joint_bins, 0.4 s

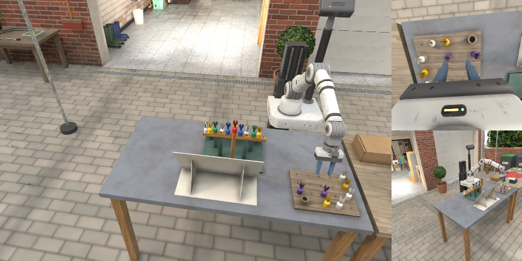R joints -3 42 69 -2 56 6, 765 29 173, 23 -2 -97, -5 -100 0, 42. Torso joints 422. Base. Camera 1704 -461 1126, -78 -10 -62, -12 99 -1

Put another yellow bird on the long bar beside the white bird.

121 172 67 126 145 135 98 128 128 128 128
